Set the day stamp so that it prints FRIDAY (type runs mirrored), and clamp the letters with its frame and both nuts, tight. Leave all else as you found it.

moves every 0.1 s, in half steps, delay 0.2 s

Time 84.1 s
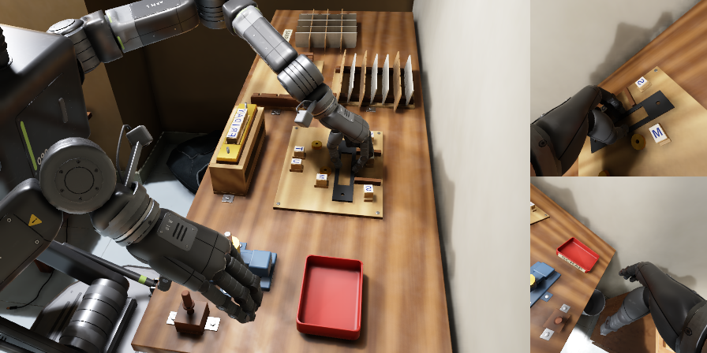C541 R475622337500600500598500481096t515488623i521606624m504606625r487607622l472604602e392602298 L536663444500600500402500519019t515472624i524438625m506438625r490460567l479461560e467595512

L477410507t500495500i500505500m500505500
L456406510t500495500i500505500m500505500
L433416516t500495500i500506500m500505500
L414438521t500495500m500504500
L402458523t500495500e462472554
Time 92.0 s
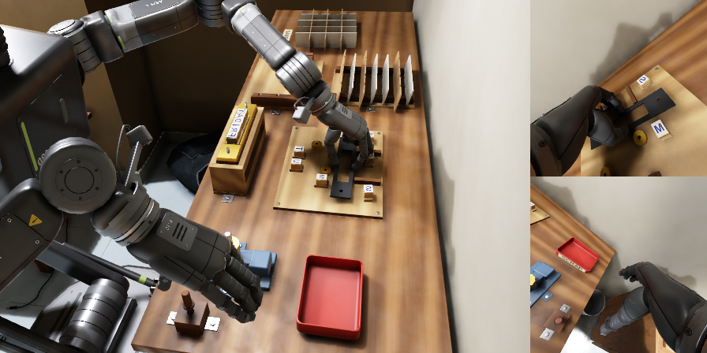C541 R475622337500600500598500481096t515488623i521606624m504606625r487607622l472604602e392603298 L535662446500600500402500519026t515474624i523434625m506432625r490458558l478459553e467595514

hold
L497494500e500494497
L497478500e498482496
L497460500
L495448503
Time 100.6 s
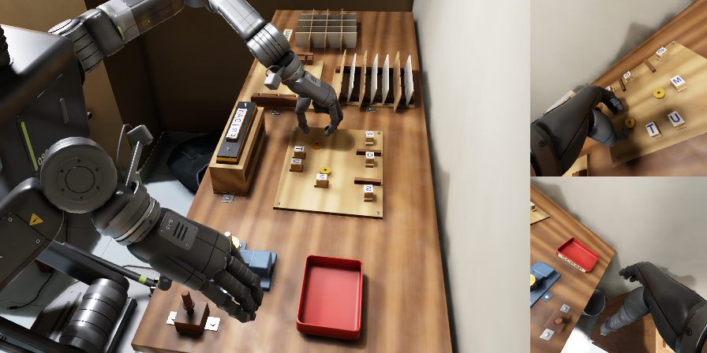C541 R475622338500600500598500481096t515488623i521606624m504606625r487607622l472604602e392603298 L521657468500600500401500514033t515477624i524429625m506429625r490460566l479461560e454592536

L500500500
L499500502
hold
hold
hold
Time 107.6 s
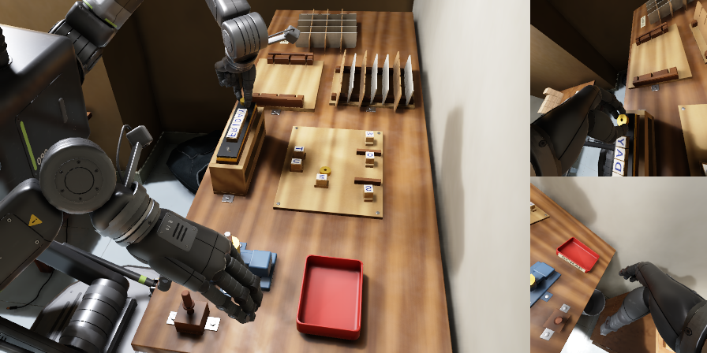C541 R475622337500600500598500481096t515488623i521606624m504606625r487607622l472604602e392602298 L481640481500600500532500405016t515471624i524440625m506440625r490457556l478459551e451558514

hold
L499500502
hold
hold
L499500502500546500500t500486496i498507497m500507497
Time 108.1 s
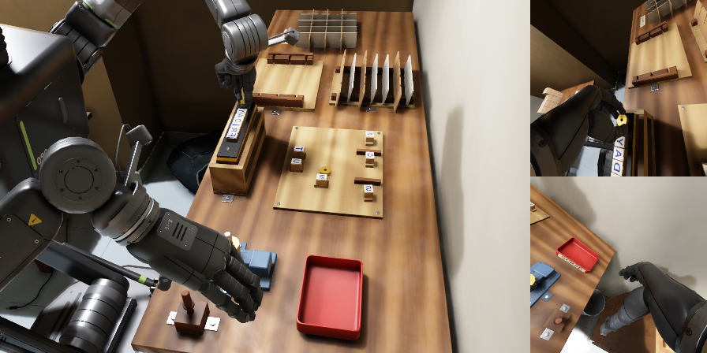C541 R475622337500600500598500481096t515488623i521606624m504606625r487607622l472604602e392602298 L481641481500600500532500405016t515471624i524440625m506440625r490457556l478458551e451558513

L499500502500592500500t500485496i498508497m500508497e484504539
L499500502498618499500e478520565
L499500502498620499500e477542586
L497500500500622500500e471562605
L497500500500620500500e461580615
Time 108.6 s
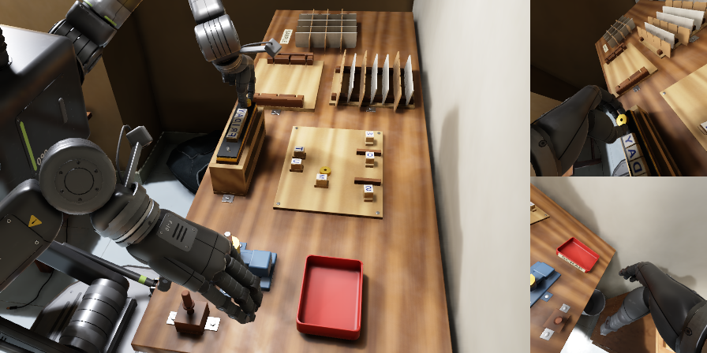C541 R475622337500600500598500481096t515488623i521606624m504606625r487607622l472604602e392603298 L481641481500600500472500404016t515471624i523440625m506440625r490457556l478458551e449560520

L497500500500620500500e446592618
L496500502498620499500e427606616
L496500502498616499500
L496500502498612499500
L496500502500608500500
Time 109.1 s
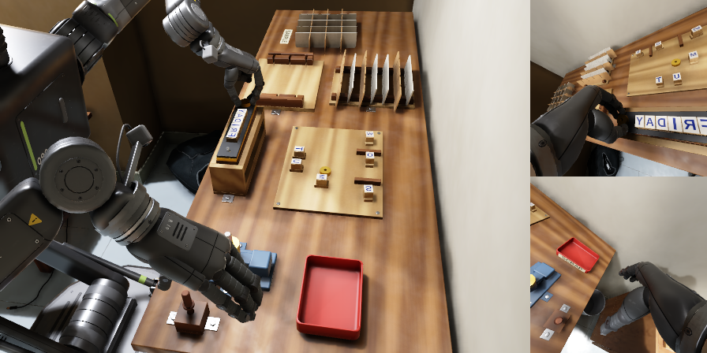C541 R475622337500600500598500481096t515488623i521606624m504606625r487607622l472604602e392603298 L481641480500600500403500475016t515471624i523440625m506440625r490457556l478458551e437579548

L497500503500600500500
L497500503500596500500
L497500503497594500500
L497500503497592500500
L497500503499594502500
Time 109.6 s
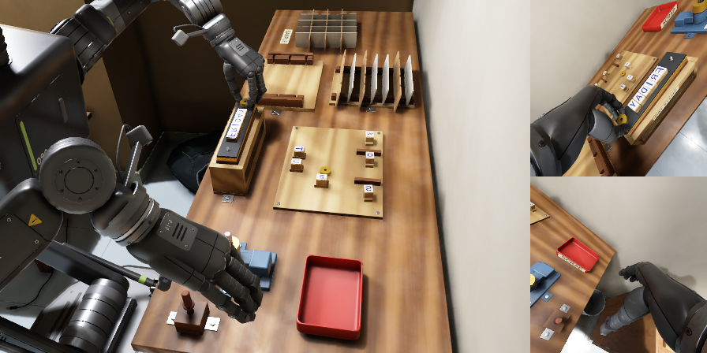C541 R475622337500600500598500481096t515488623i521606624m504606625r487607622l472604602e392603298 L481641480500600501425500566016t515471624i523439625m506440626r490457556l478458551e420598562

L497498503499596502500
L497498503499598502500t498486496m500509495e549498481
L497500503499606502500
L499500502499602502500t499491498i499506498m500507497
L499498502499566502500t500498500i500502500m500502500
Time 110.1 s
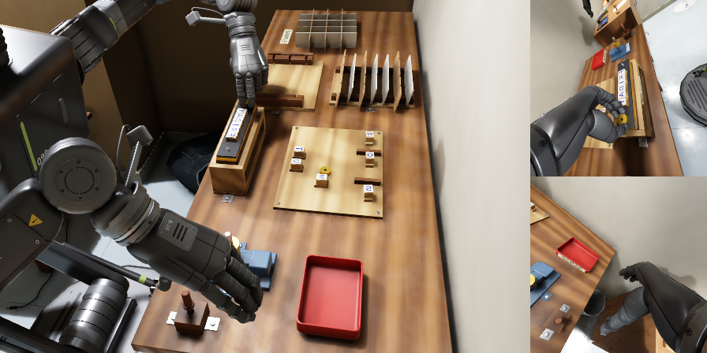C541 R475622337500600500598500481096t515488623i521606624m504606625r487607622l472604602e392603298 L481641480500600500500500600016t515470624i523439625m506439625r490457556l478458551e429597558

Lt501501500i500499500m500500501
L497498503500506500500t500501500i500498500m500498501
Lt500502500m500498500
Lt500503500i500498500m500498500
Li500498500m500498500
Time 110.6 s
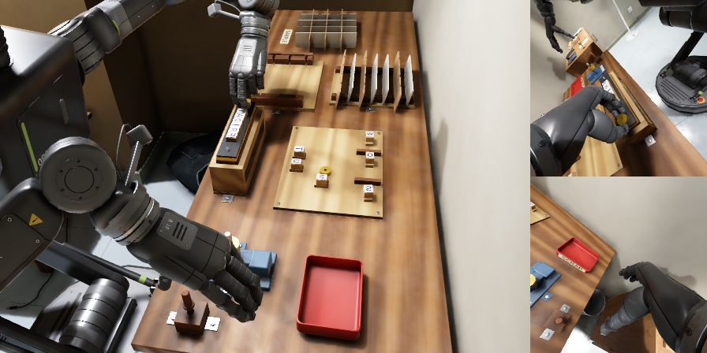C541 R475622338500600500598500481096t515488623i521606624m504606625r487607622l472604602e392603298 L481641481501600500530500595020t515472625i524436626m506437626r490457556l478458551e435596554

L497498500500498500500t500501499m500498499
L497498500500466500500
L498496499500422500500t500499500
L499496502500396500500
L497496500500396500500m500498500r500500503l500501501e441514529
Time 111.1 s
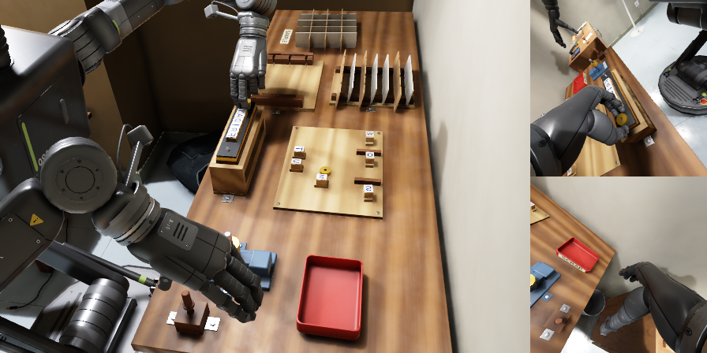C541 R475622337500600500598500481096t515488623i521606624m504606625r487607622l472604602e392603298 L481641481500600501506499600024t515474624i524434626m506435625r490457556l478458551e430598557

L498498499500398500500m500499500r500502506l501502505
L498496499498402499500m501499500r500502504l501501503
L500498500498402499500r500502506l501502505
L500496500500404500500l500501504
L500498500500404500500r500501505e528474484
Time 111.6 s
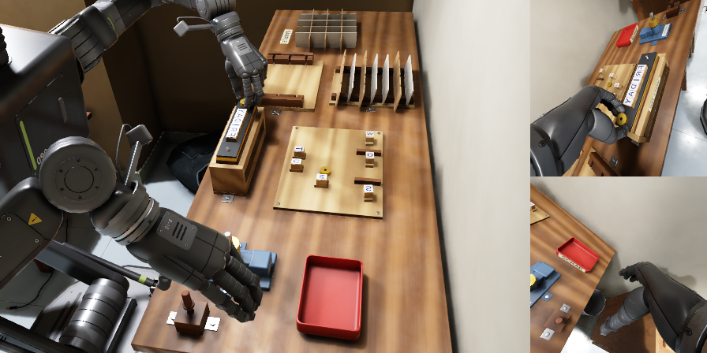C541 R475622338500600500598500481096t515488623i521606624m504606625r487607622l472604602e392603298 L481641481500600500433500574024t515473625i524434626m506433625r490459561l478460554e421600562

L500498500500404500500r500500502
L500498500500398500500r500500501l501500502
L500498500500392500500
L500498500500386500500e594438424
L500498500500382500500
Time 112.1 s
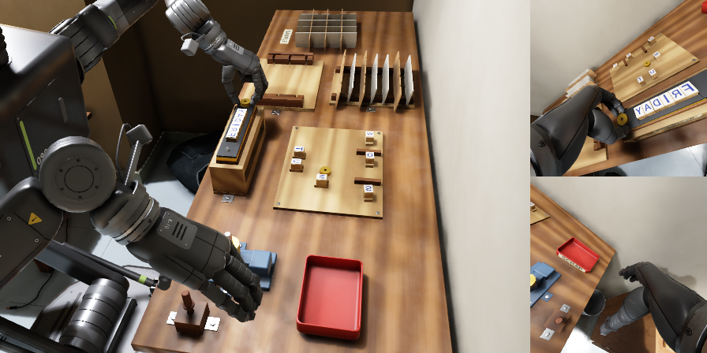C541 R475622338500600500598500481096t515488623i521606624m504606625r487607622l472604602e392602298 L481641481500600500401500489025t515473625i524434626m507433625r490459566l479461559e433592555

L498498499502380501500e584430399
L497500500502380501500t500499500e564422395
L496498502502380501500e542416400
L496498502502384501500e531438414
L499496502502406501500e519456435
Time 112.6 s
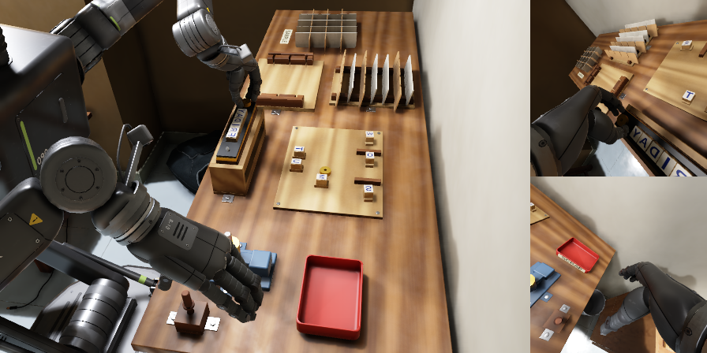C541 R475622337500600500598500481096t515488623i521606624m504606625r487607622l472604602e392603298 L481641481500600500458500409025t515474625i524434626m507433625r490459566l479461560e451574531

L499500502499428502500
L499500502499442502500e507484472
L497502500499446502500t500499500i500502500m500502500e493448448
L497500500500454500500i500506500m500505500e478418428
L499498502501464498500m500505500e476426431
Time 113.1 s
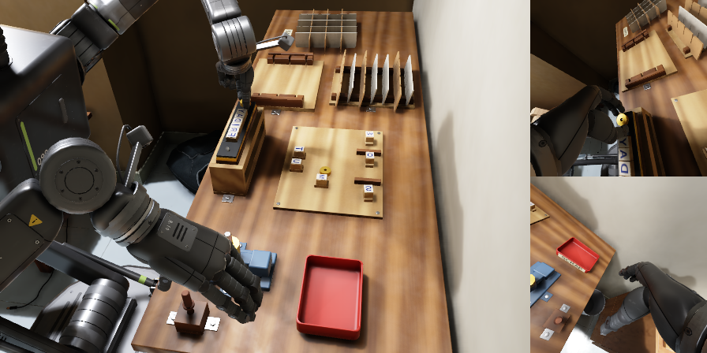C541 R475622338500600500598500481096t515488623i521606624m504606625r487607622l472604602e392603298 L481642481499600500522500402024t515473625i524435626m507434625r490459566l479461560e453565518

L499496502500480500500i500506500m500505500e485458457
L499498502500496500500i500501500
L497500503499538502500t500494499i499504499m500502499l500500499e499510520
L499500502500582500500t501489497i499505498m499504498r500500498l500500498e499526553
L499498502500612500500t501485496i499507497m499505497r500500497l501500497e493538576
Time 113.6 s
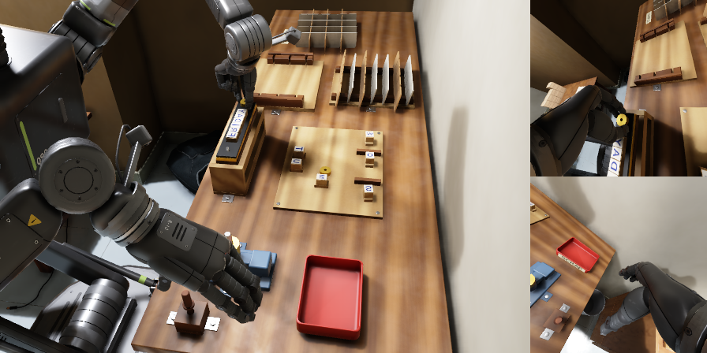C541 R475622337500600500598500481096t515488623i521606624m504606625r487607622l472604602e392602298 L481641481500600500536500407019t515473625i524439626m507438626r490459566l479461560e450554509

L499498502498620499500t500485495i499507497e482540589
L497498503498622499500t500486496i499508497m500506497r500500497l501499497e474556602
L499498502498622499500m500505498r500500497e465572610
L499498502500624500500t499486496l500500498e452596623
L499496502500622500500r500500497l500500498
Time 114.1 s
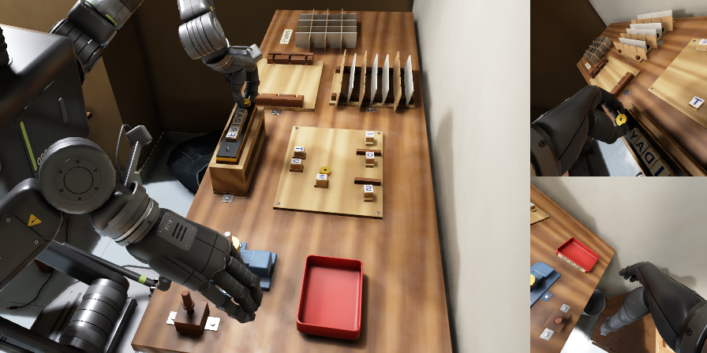C541 R475622337500600500598500481096t515488623i521606624m504606625r487607622l472604602e392602298 L481642481500600500443499418016t516471624i524440625m506439625r490460562l479460556e447563527

L499498502498616499500
L499496502498610499500r500499497l500499498
L499496502498604499500
L499498502498600499500
L499498502498596499500r500499499l500499499
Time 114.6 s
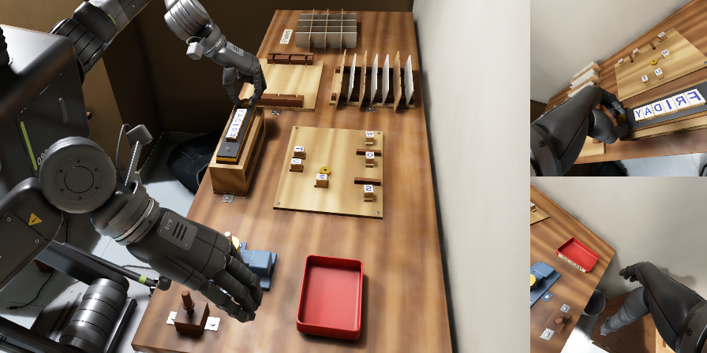C541 R475622338500600500598500481096t515488623i521606624m504606625r487607622l472604602e392603298 L481642480499600500401499513016t516471624i525440625m506438625r490459558l479459553e427590558

L499496502498594499500
L499496502497596500500
L499496502497596500500r499499499l500499499
L499496502497596500500
L499496502499598502500e542496483
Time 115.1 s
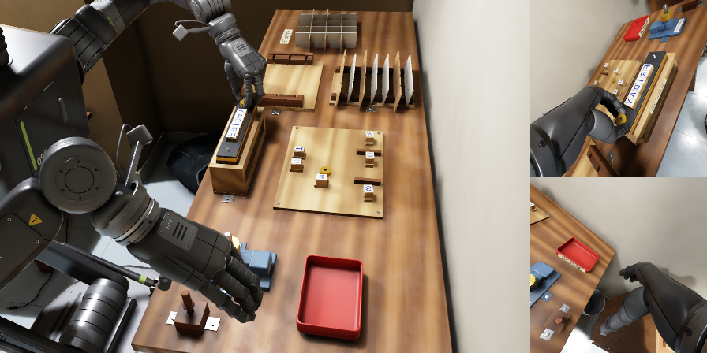C541 R475622337500600500598500481096t515488623i521606624m504606625r487607622l472604602e392603298 L481642480500600501437499577016t516470624i525440625m506438625r490458557l478458552e420598562

L499498502499604502500
L499498502499612502500t499490497i498507498
L500496500499584502500t500496499i499503499m500503499
L498496499499542502500t500501500i500499500m500499500
Lt500501500
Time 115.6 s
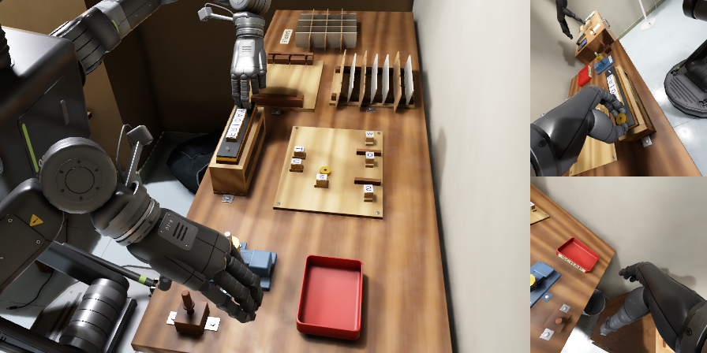C541 R475622337500600500598500481096t515488623i521606624m504606625r487607622l472604602e392603298 L481642481501600500525500597017t516470624i524439626m506438625r490457556l478458551e434596555

Lt499501500i500499500m500497500
Lt499502500i500498500
hold
Lm500499500
Lt500499500
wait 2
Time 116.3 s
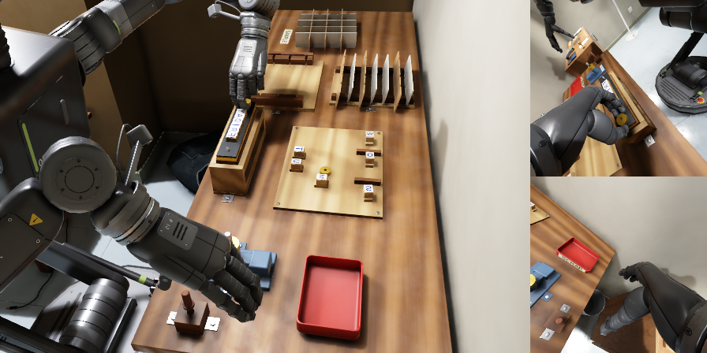C541 R475622338500600500598500481096t515488623i521606624m504606625r487607622l472604602e392603298 L481641481500600500529500596022t516473624i525435626m506435625r490457556l478458551e435595554

hold
L498498499500454500500m500498501
L498496499500410500500
L497496500500390500500e430518539
L497496500500396500500i500499500m500499500r500501501l500501501
L498496499498400499500i500498500r500501502l501502502
L498500499500404500500m500500499
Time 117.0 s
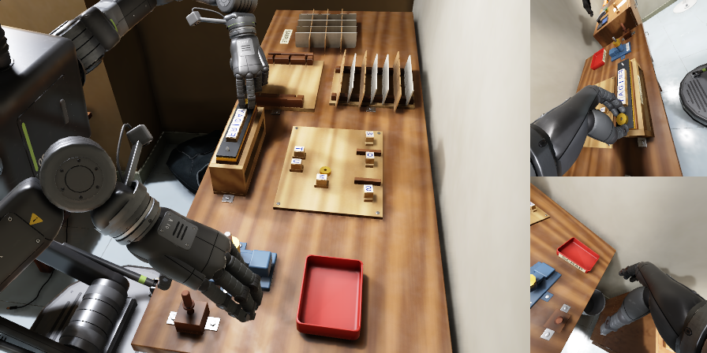C541 R475622338500600500598500481096t515488623i521606624m504606625r487607622l472604602e392602298 L481641481500600500464499593023t516472624i525435626m506433626r490458556l478458551e423598561

L500498500500404500500r500501502l500500502
L500496500500404500500i499500500r500502503l500500503
L500496500498404499500t499500500r500501506l500501503e532472482
L500498500500400500500l500500503
L500498500500396500500l500500502e574440449
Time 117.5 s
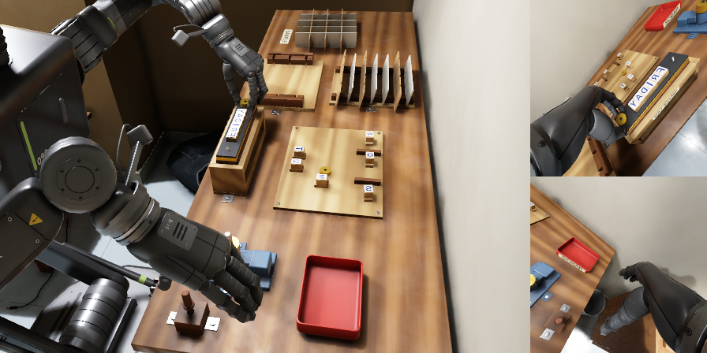C541 R475622338500600500598500481096t515488623i521606624m504606625r487607622l472604602e392603298 L481641481499600500407500537024t515472624i524434626m506433625r490460561l478460555e423598561

L500498500500390500500r500500502
L502498501503386500500r500500502l501500501
L500498500502380501500l501500501e595440404
L498498499502380501500t501500500e580434398
L497498500502380501500l500501501e558428400
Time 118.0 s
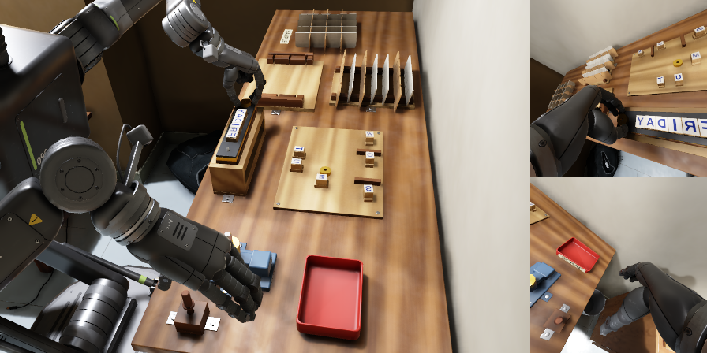C541 R475622338500600500598500481096t515488623i521606624m504606625r487607622l472604602e392603298 L481641481500600499417499445024t514473624i524434626m506433625r490460566l478460558e444583544

L496498502502378501500e541426402
L496498502502392501500e526448423
L499496502502416501500l501500501
L499500502499436502500l501500501e510482465
L499502502499446502500e502468463
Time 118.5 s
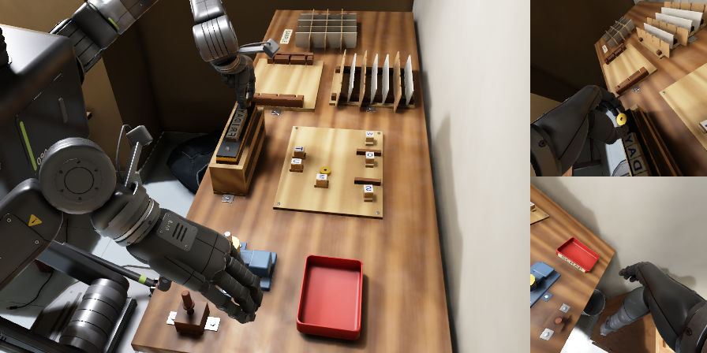C541 R475622337500600500598500481096t515488623i521606624m504606625r487607622l472604602e392602298 L481641481500600500490500401024t515473624i524434626m506433625r490460566l478461559e452570526

L496502502500448500500t500497500i500504500m500502500e488434439
L496500502500456500500t500495500i500506500m500504500e478424431
L499496502500466500500t500500501i500506499e478436438
L500498503500482500500t500501500i500502500m500504501
L500498503500504500500m500504500
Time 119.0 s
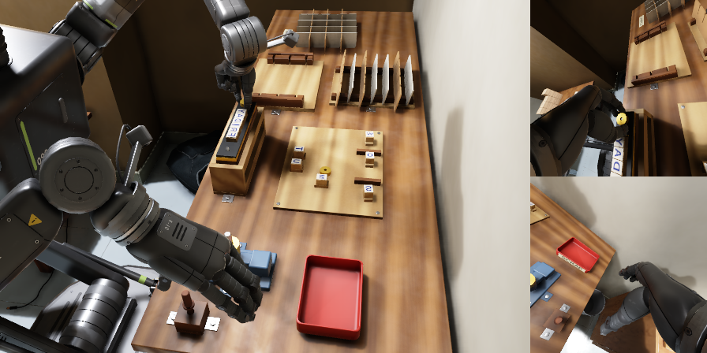C541 R475622337500600500598500481096t515488623i521606624m504606625r487607622l472604602e392603298 L481642480500600500536500407020t514472625i524437626m506437625r490460566l479461559e450556510

L499498502500548500500m500505500e497508526
L499498502498590499500t501494499i499503499m500501499e494524555
L499500502498614499500t501489497i499506498m500503498r500500498l500500499e492540581
L500500500500622500500t501484496i499509497m500504497r500500497l500500497e486550594
L500498500500622500500t501485496i499510497m500506498e474556602
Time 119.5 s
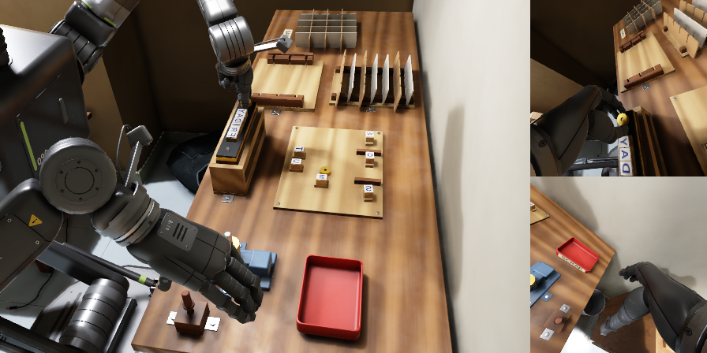C541 R475622337500600500598500481096t515488623i521606624m504606625r487607622l472604602e392603298 L481642481500600500488500401017t515471624i524437626m506440625r490460566l479461559e449559519

L500498500498620499500r500500497e461572612
L500498500498622499500r500500497l501499498e448594622
L500498500500622500500t502486496m500505497l501499498
L499498502501616498500t503486496r500500497l501499498
L498498499500612497500l500500498
